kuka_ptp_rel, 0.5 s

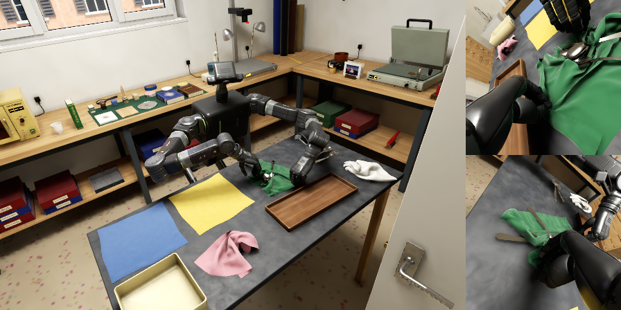R joints 93 55 -71 123 96 -67 -3, 415 -116 41, -1 -1 -100, 34 94 -1, 22, tips 15 28 124, 21 65 126, 4 65 125, -13 66 122, -28 68 109. L joints 95 19 -75 63 106 -75 -49, 594 15 14, 0 0 -100, 0 100 0, 0, tips 16 -49 122, 25 -52 125, 7 -49 124, -10 -43 56, -22 -42 51. Torso joints 175. Base. Camera 1252 -754 823, -70 46 -54, 59 80 -8

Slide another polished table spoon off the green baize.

R: PTP_REL {A1 1.71, A2 -1.32, A3 2.12, A4 -8.10, A5 9.71, A6 -4.94, A7 -15.10}
R: GRIP(21.6)
L: PTP_REL {A1 -0.09, A2 -0.03, A3 -0.02, A4 -0.08, A5 -0.01, A6 0.04, A7 -0.08}
